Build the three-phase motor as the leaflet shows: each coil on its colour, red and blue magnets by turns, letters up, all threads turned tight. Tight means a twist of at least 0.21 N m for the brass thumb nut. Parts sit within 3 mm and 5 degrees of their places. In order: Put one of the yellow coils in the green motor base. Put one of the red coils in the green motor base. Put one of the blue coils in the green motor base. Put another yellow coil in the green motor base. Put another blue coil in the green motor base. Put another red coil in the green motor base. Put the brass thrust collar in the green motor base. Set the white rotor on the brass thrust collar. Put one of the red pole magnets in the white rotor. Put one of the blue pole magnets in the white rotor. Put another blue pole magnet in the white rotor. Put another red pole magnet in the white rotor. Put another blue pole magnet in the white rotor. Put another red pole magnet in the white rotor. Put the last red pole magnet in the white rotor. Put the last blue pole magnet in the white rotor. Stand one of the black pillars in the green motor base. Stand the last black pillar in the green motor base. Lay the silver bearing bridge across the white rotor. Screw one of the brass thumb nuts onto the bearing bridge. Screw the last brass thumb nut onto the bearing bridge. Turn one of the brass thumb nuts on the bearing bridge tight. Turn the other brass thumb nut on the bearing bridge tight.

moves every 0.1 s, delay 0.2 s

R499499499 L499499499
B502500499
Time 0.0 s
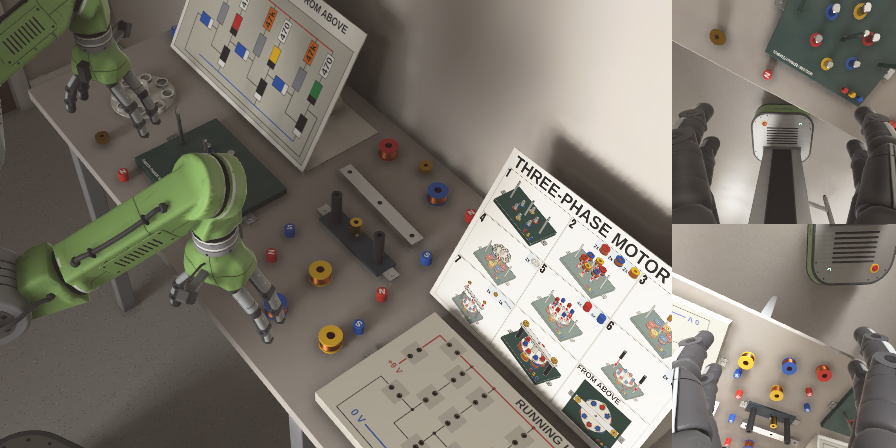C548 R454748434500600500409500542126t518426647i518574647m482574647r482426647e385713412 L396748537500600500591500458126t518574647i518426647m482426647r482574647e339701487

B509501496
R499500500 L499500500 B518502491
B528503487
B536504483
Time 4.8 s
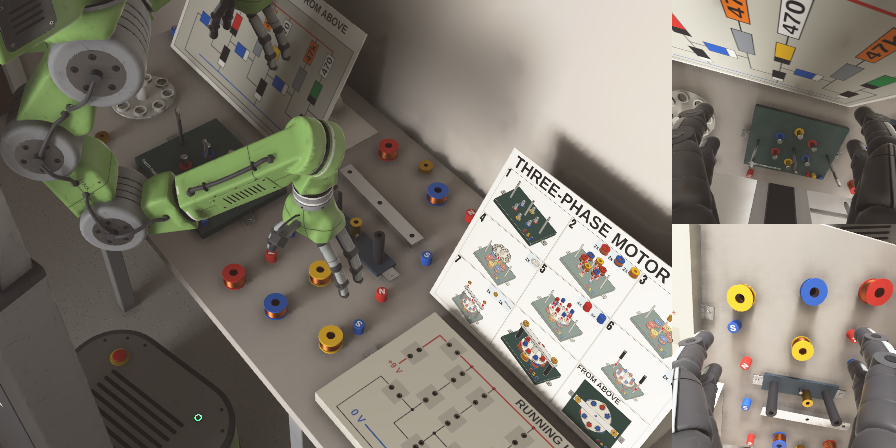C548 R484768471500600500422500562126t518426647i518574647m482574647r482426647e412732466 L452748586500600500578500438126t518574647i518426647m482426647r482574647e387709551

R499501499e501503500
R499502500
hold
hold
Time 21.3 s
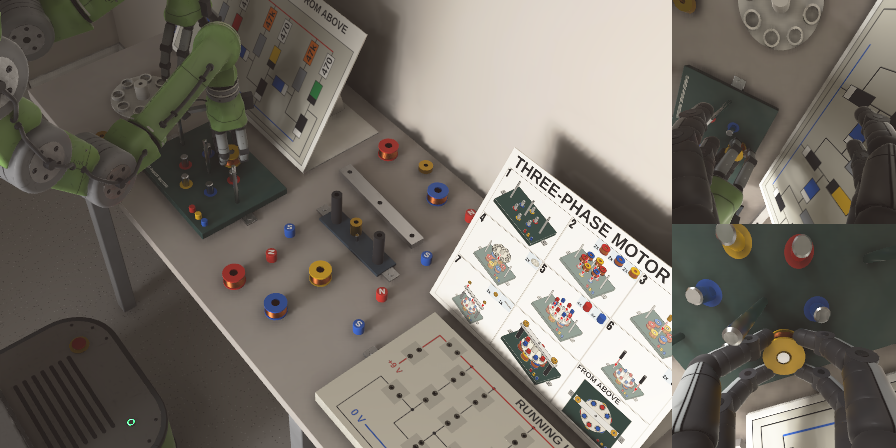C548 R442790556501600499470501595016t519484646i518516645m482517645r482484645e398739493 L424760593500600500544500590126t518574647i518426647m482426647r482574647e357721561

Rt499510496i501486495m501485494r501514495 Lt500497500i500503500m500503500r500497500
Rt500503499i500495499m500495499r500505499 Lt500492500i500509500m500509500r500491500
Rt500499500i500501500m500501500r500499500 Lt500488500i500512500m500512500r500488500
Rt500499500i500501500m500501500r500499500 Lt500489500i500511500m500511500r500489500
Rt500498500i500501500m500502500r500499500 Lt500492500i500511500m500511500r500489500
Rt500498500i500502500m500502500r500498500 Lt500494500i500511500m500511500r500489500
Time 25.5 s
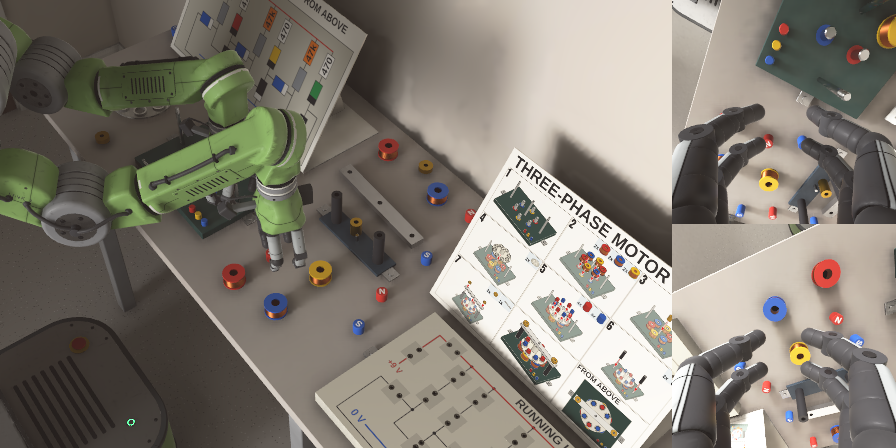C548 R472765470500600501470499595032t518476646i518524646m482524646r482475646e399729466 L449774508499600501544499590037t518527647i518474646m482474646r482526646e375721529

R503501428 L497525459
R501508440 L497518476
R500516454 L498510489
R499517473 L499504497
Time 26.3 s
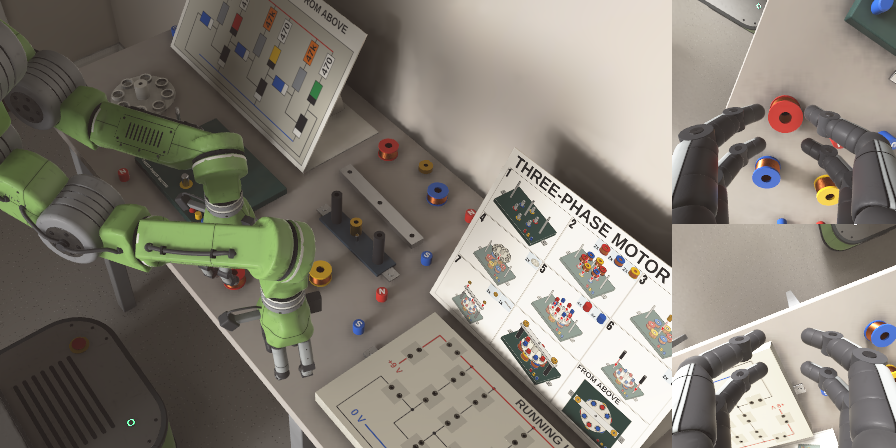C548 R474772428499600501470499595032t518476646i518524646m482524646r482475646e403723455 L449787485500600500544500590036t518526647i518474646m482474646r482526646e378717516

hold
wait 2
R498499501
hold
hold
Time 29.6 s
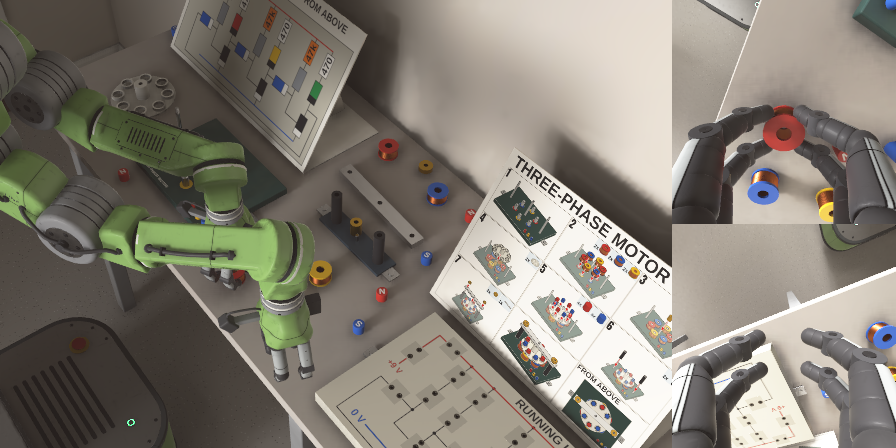C548 R474773429500600500470500595032t518476646i518524646m482524646r482475646e403724455 L448791486500600500544500590017t519516646i518483645m482482646r482518645e378718517

L494450554500519501500t499488495i500518493m500519492r500481492
L494452561501522501500t499487494i500519492m500520491r500480491
L495461563501523501500
L495475564501523501500
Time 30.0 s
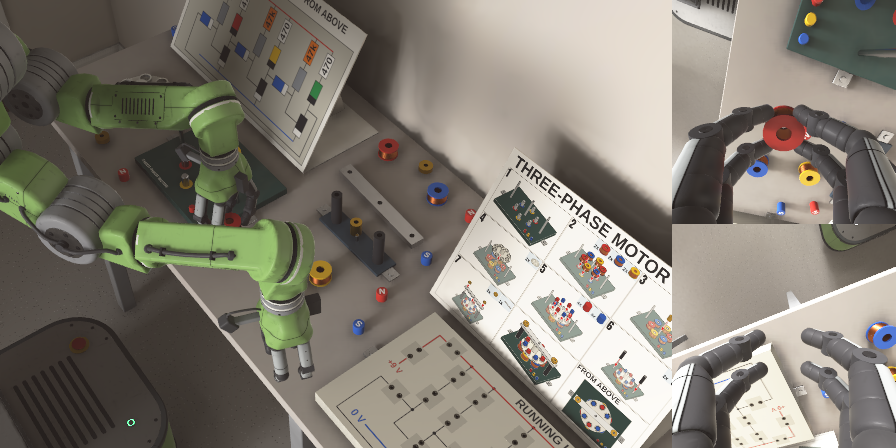C548 R474773429500600500470499595032t518476646i518524646m482524646r482475646e403724455 L447775498501600499557500582016t519516646i518483645m482482646r482517646e374722525

L494489562501522501500
L494500559501522501500
Re501501500 L495512549501518501500e493499520
L496526535501512501500
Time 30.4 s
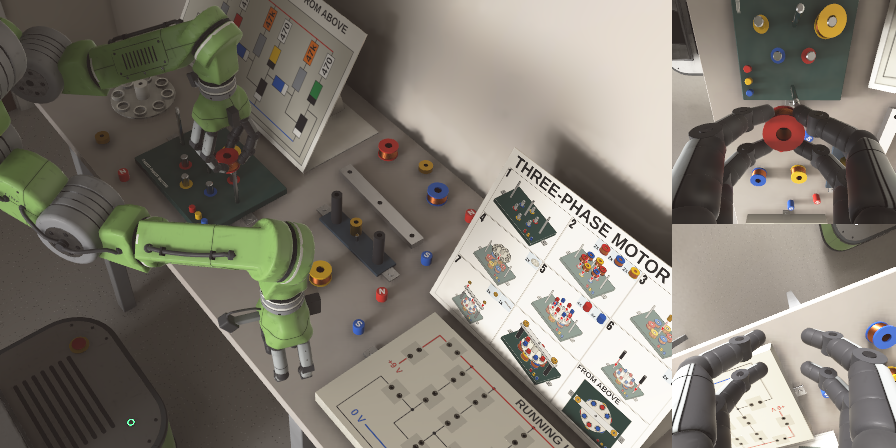C548 R474773429500600500470499595032t518476646i518524646m482524646r482475646e403724455 L445761527501600499583500556016t519515645i518483645m482483645r482517645e371720536

L497535519501507500500
L498539508
L499532502
L498520500
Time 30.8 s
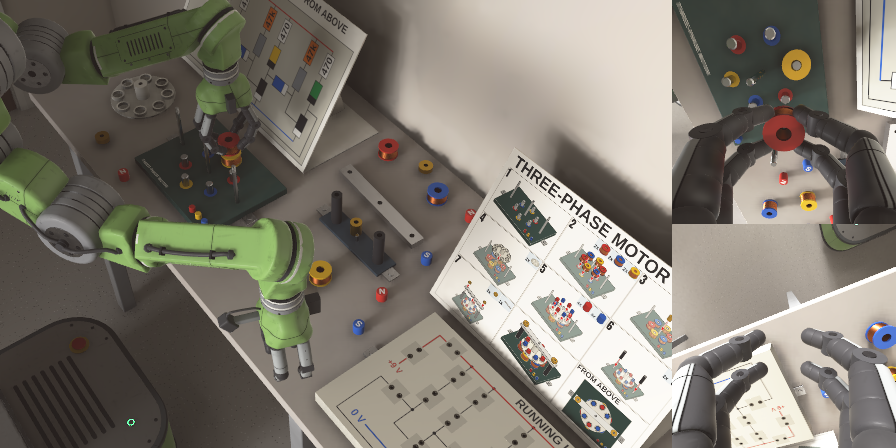C548 R474773429500600500470500595032t518476646i518524646m482524646r482475646e403724455 L444769542499600500592501540016t519515645i518483645m482483645r482517645e369723543

L498508499
L498502500
hold
L499499500
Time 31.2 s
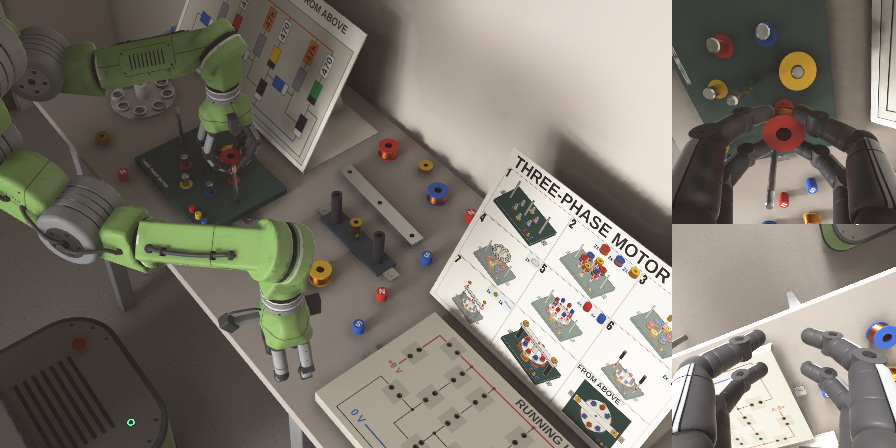C548 R474773429500600500470500595032t518476646i518524646m482524646r482475646e403724455 L444781543500600500592500539016t519515645i518483645m482483645r482517645e367726543

hold
hold
L499503501
L498508502
L498508502
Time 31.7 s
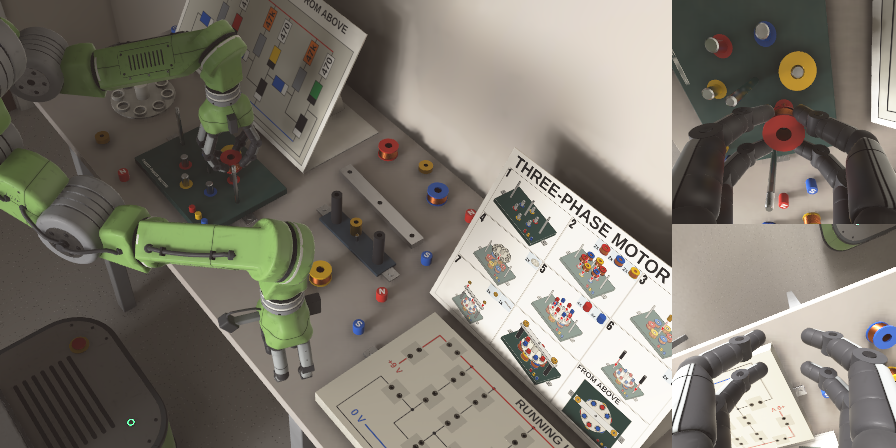C548 R474773429500600500470500595032t518476646i518524646m482524646r482475646e403724455 L444781543500600500592500539016t519515645i518483645m482483645r482517645e367727543

L499505501500500499500
L499503500
L498504500
L498510500
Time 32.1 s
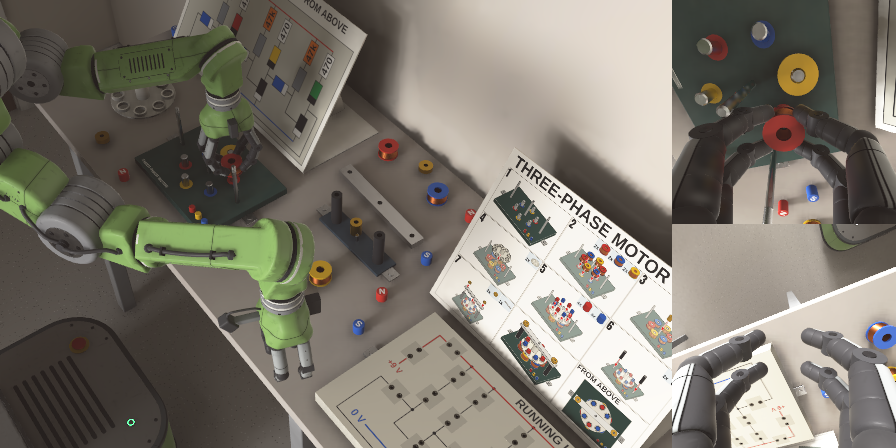C548 R474773429500600500470500595032t518476646i518524646m482524646r482475646e403724455 L444784543500600500592500539016t519515645i518483645m482483645r482517645e367727543

L499515500
L499513500
L499507500
hold
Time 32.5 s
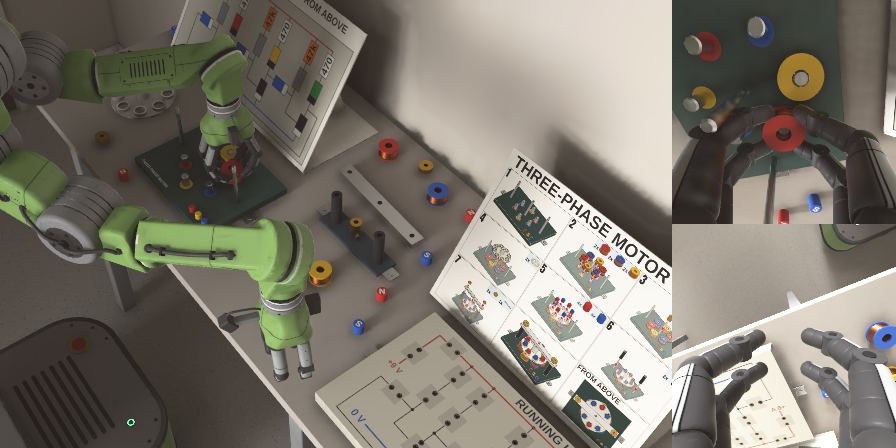C548 R474773429500600500470500595032t518476646i518524646m482524646r482475646e403724455 L444789543500600500592500539016t519515645i518483645m482483645r482517645e366729543

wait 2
Rt500498500i500502500m500502500r500499500 Lt500494498i500510497m500511497r500490497
Lt500499500i500501500m500501500r500499500
Rm500501500 Lt500501500i500499500m500499500r500501500
Lt500501500i500499500m500499500r500501500
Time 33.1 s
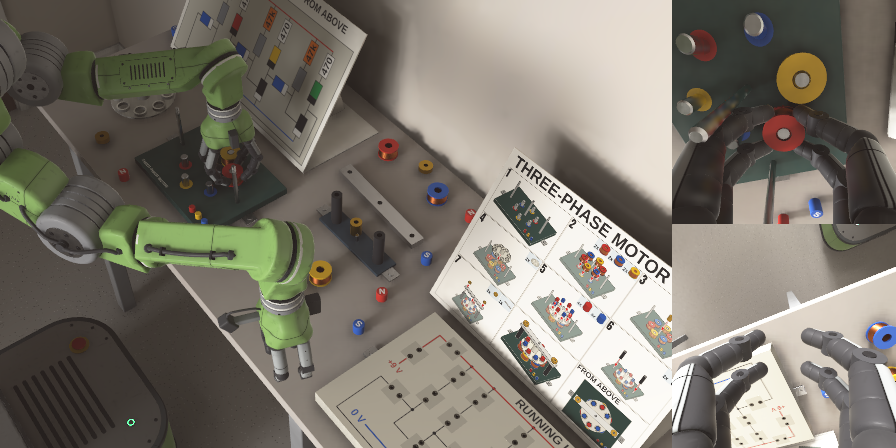C548 R474773429500600500470500595034t518475646i518525646m482525646r482475646e403724455 L444790543500600500592499539017t519516646i518483646m482482646r482518646e366729543

Lt500502499i500498499m500499499r500501499
Lt500502499i500498499m500498499r500502499
Lt499503499i500496499m500496499r500504499
Lt499503500i500497500r500503500
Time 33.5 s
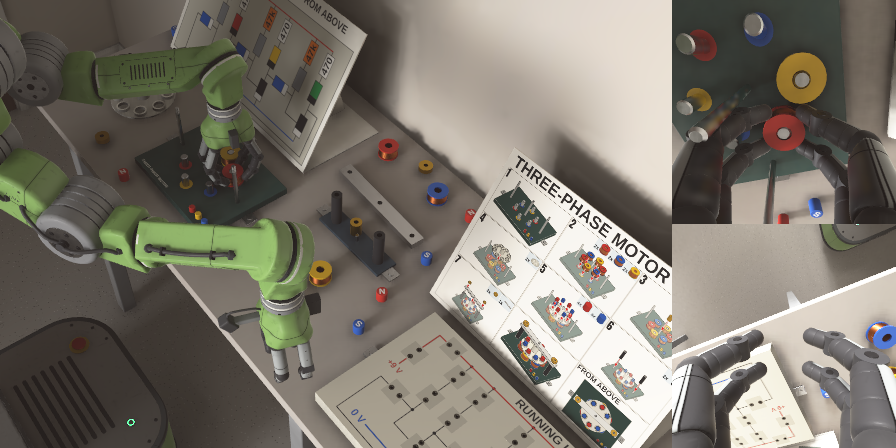C548 R474773429500600500470500595036t518474646i518526646m482526646r482474646e403724455 L444790543500600500592499539022t519518646i518480646m482480646r482520646e366729543

Lt500502500i500499500m500499500r500501500
Lt500502501i500499501m500500501r500500501
R498499503500499500500 Lt500502501i500499501m500500501r500501501
R497499507500497500500 Lt500503501i500498501m500499501
R494499520499491500500 Lr500502501
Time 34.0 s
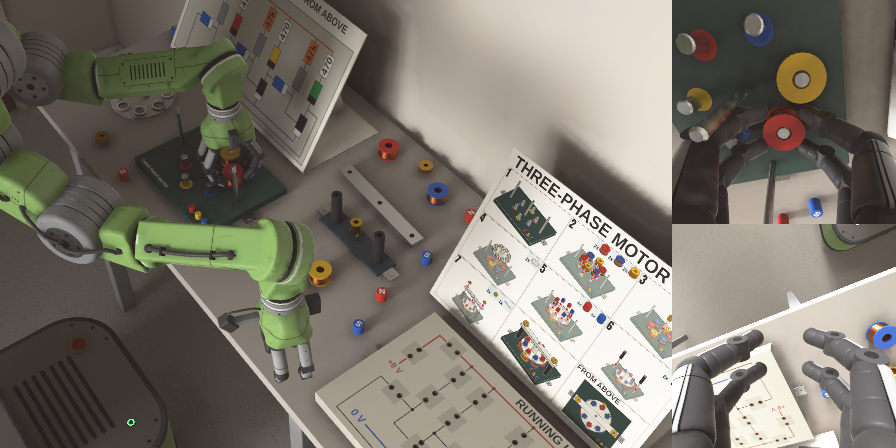C548 R474773429500600500470500595036t518474646i518526646m482526646r482474646e403724455 L444790543500600500592499539028t519522645i518478645m482477645r482522645e366729543

R491499538499483499500
R489503552500476499500 L498497501
R486511560501472500500 L498493501m500499500
R487521560501472500500 L498482500
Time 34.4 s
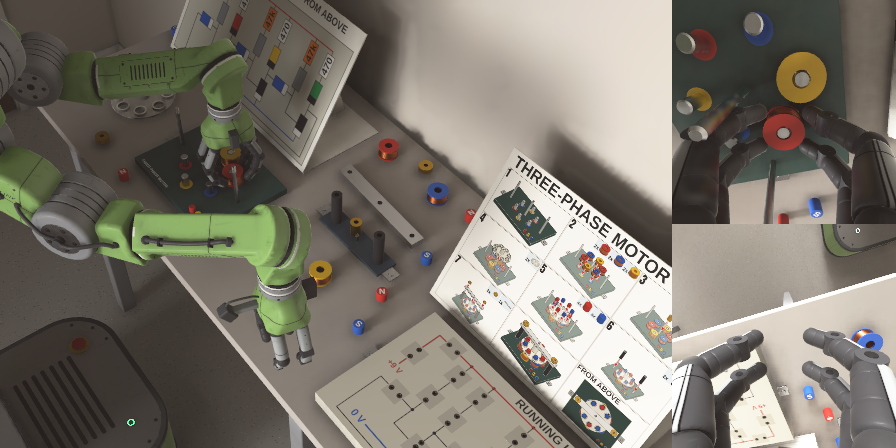C548 R473773437500600499458501591036t518474646i518526646m482526646r482474646e399725458 L444790543500600500592499539032t519524646i518476646m482476646r482524646e366729543

R487530557501473500500 L499467500
R490529545501478500500 L499456500
R493520528501487500500 L498452500500500501500
R497509514501494500500 L492458504499498501500
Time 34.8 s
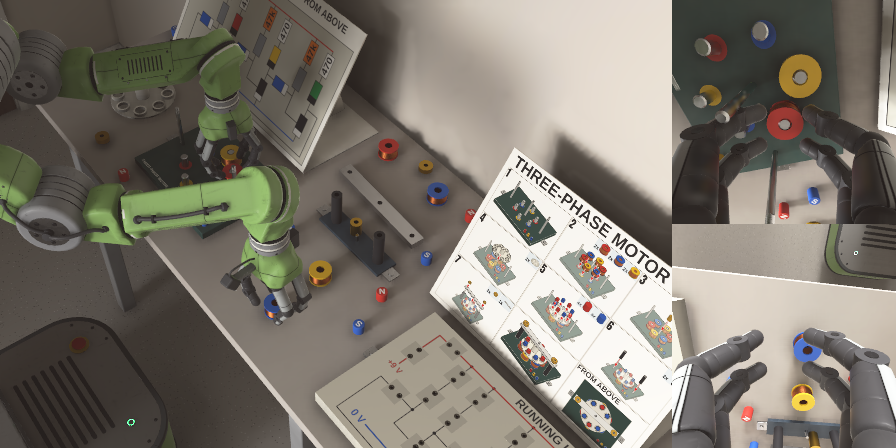C548 R468781462500600499426501567036t518474646i518526646m482526646r482474646e391729463 L444783543501600500592499539032t519524646i518476646m482476646r482524647e366728543

R498503505 L482470510499494501500
R498500501 L466484518500488501500
R498499500500500499500 L450493527500482501500
L439499532500479501500
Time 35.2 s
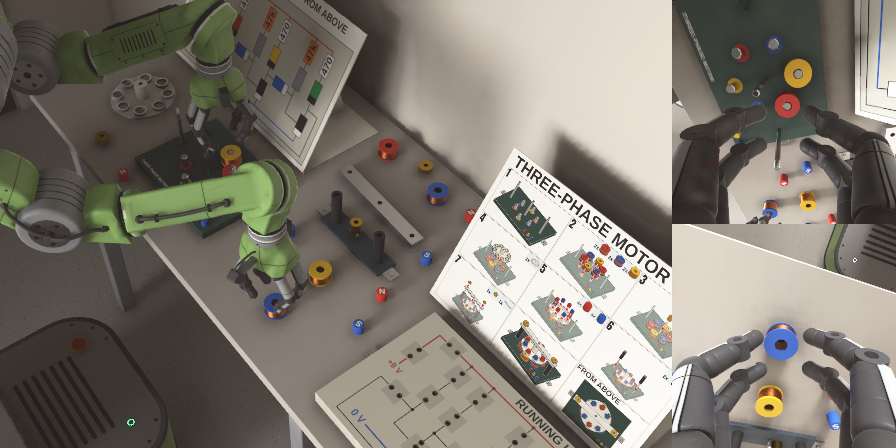C548 R466787469500600500418500557036t518474646i518526646m482526646r482474646e390731465 L441767545501600499591499542032t519524646i518476646m482475646r482525647e365723544

L436501534500478501500
L435501535500477502500
L435501535500476502500
L439506532500478502500
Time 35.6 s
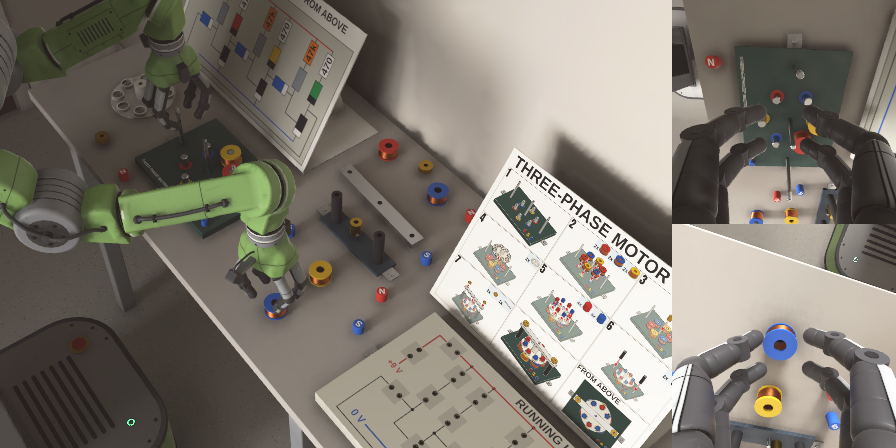C548 R466787469500600500418500557036t518474646i518526646m482526646r482474646e389731465 L418765557502600500576499565032t519524646i518476646m482475646r482525647e345728547

L445515529500480502500
L457520523500485502500
L473518514501491502500
L487512506501495501500
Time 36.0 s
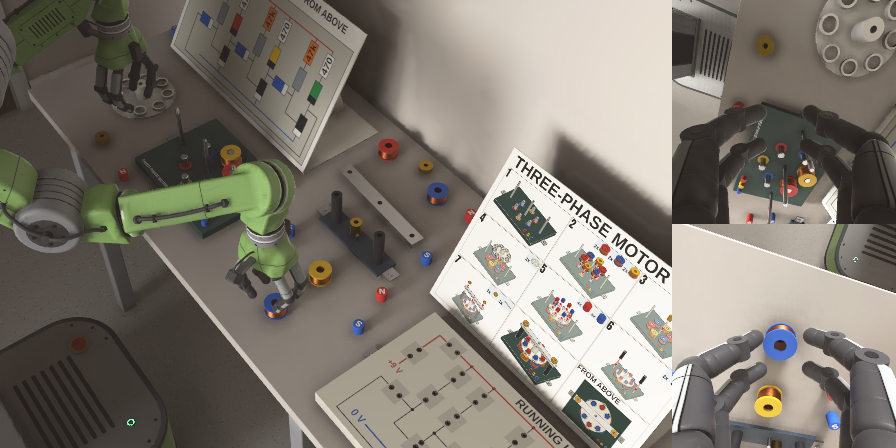C548 R466787469500600500418500557036t518474646i518526646m482526646r482474646e389731465 L394767571501600499552500586032t519524646i518476646m482475646r482525647e325732545

L495506502
hold
hold
hold
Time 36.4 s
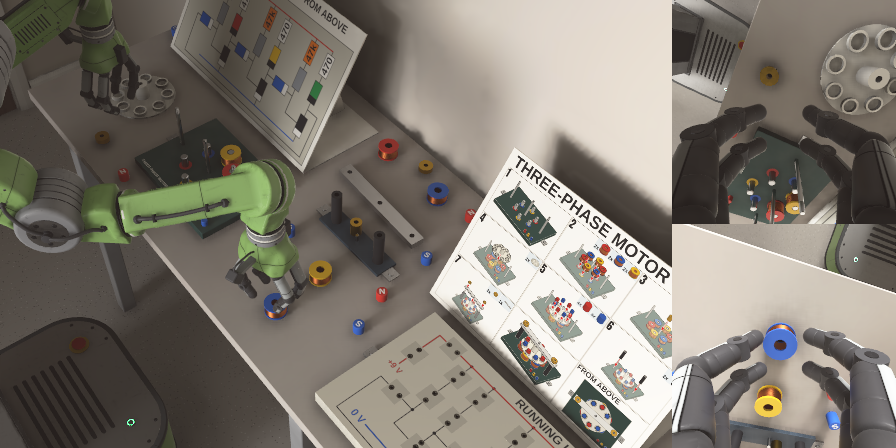C548 R466787469500600500418500557036t518474646i518526646m482526646r482474646e389731465 L386773575501600500543500590032t519524646i518476646m482475646r482525647e320735544

hold
hold
hold
L499500499
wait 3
R501503500
R503508500
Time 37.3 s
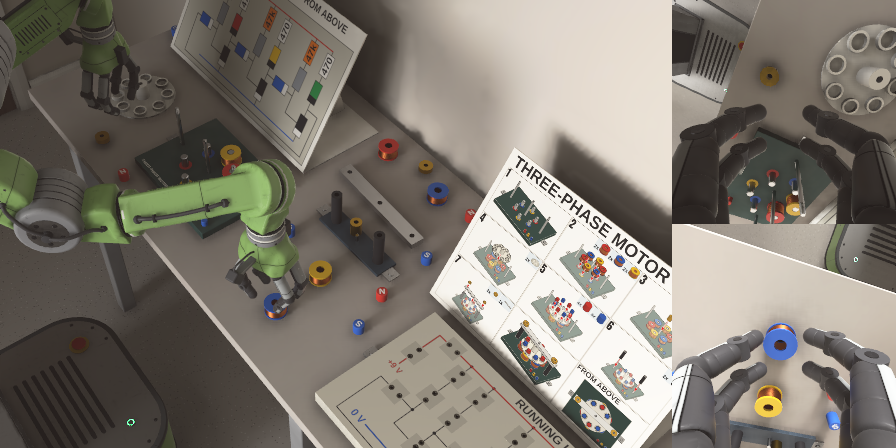C548 R466787469500600500418500557036t518474646i518526646m482526646r482474646e389731465 L386773574500600500544500590032t519524646i518476646m482475646r482525647e320735544

R502512500
R501514500
R500511499
R499508500
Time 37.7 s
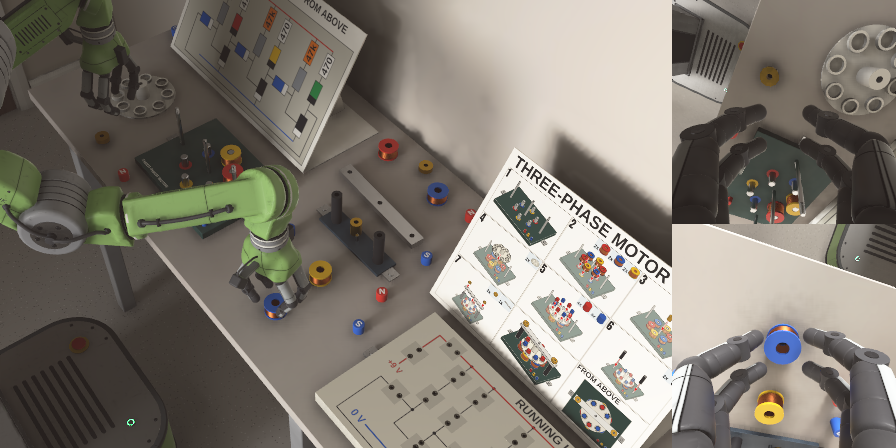C548 R467791469500600500418500557036t518474646i518526646m482526646r482474646e390732465 L386773574500600500544500590032t519524646i518476646m482475646r482525647e320735544

hold
R498501500
hold
hold
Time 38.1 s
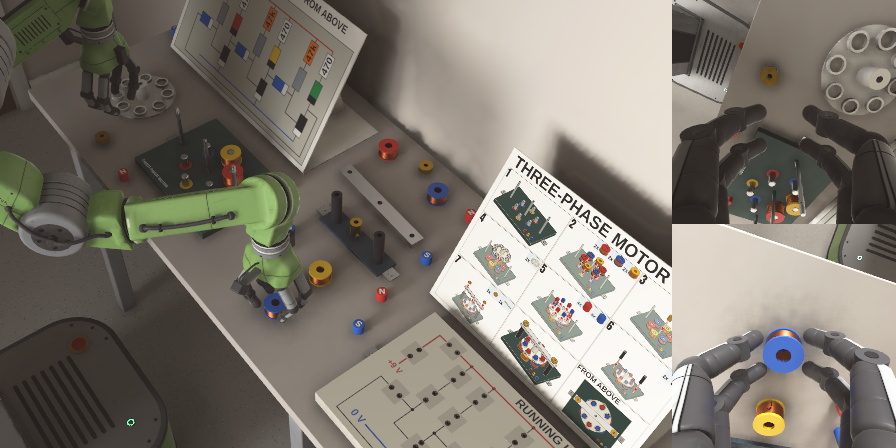C548 R467794469500600500418500557036t518474646i518526646m482526646r482474646e390733465 L386773574500600500544500590032t519524646i518476646m482475646r482525647e320735544

Rt500501500i500498500m500497500r500503500
Rt500507500i500496500m500495500r500505500
Rt500510500i500496500
Rt500504500i500496500m500495500r500505500
Rt500504500i500496500m500495500r500505500
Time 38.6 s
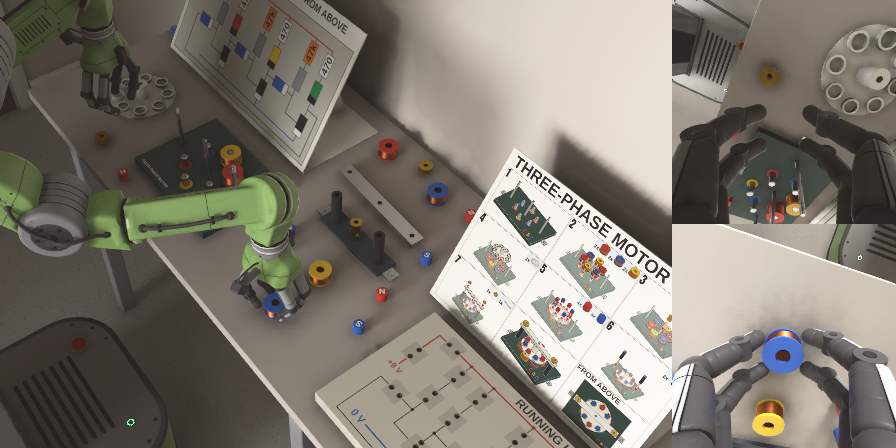C548 R467794469500600500418500557030t518478646i518524646m482523646r482477646e390733465 L386773574500600500544500590032t519524646i518476646m482475646r482525647e320735544

Ri500496500m500495500
Ri500496500m500501500r500503500
Rt500503499i500494499m500493498r500506498
Rt500508496i500488495m500485494r500514494
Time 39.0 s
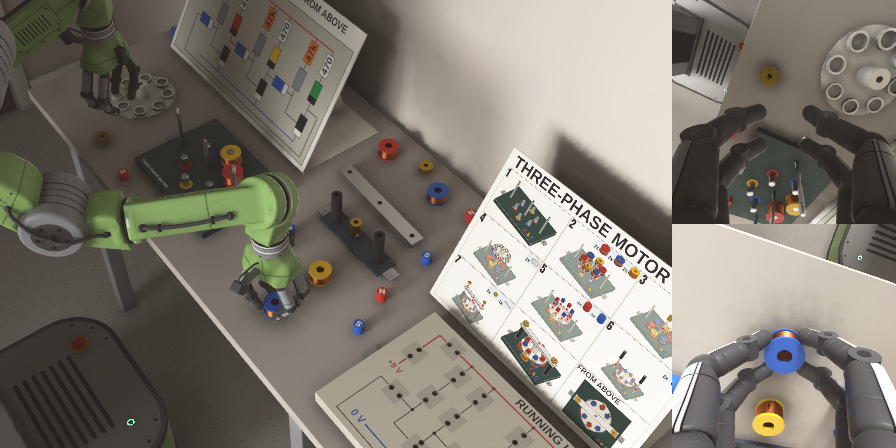C548 R467794469500600500418500557022t518482646i518520646m482520647r482481647e390733465 L386773574500600500544500590032t519524646i518476646m482475646r482525647e320735544

Rt500510496i500485494m500482493r500516494
hold
R500494500i500488496m500486495
R500487501
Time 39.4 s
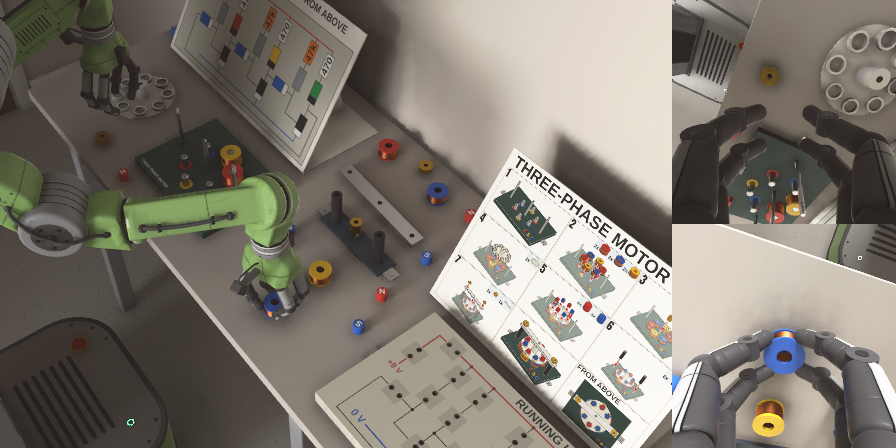C548 R467794469500600500418500557018t518483645i518517646m482517646r482483646e390733465 L386773574500600500544500590032t519524646i518476646m482475646r482525647e320735544

R501473507501499501500
R503459517
R506450535500498500500t500510496i500485494m500483493r500516493
R507447552t500511495i500483493m500481492r500518492
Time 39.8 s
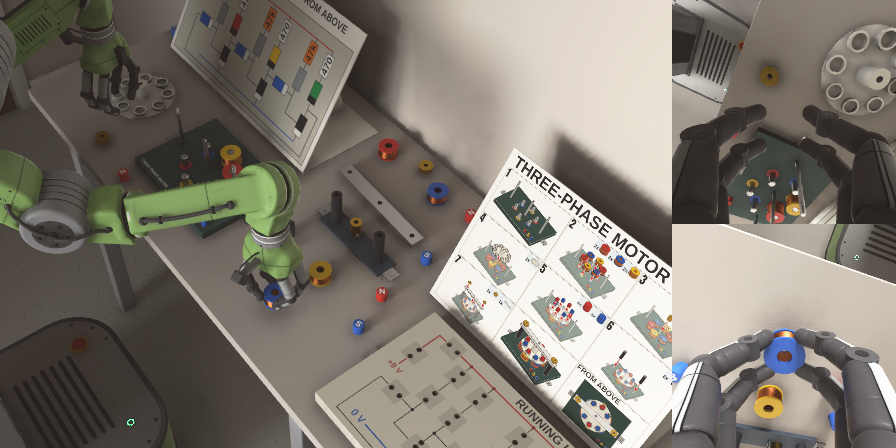C548 R468789471500600500418500557017t518484645i518517646m482517646r482484646e391731465 L386773574500600500544500590032t519524646i518476646m482475646r482525647e320735544

R503450566500497500500t500513495i500481492m500479491r500521491
R495457574500496501500
R481473574500496501500
R468486570501497500500i500481492
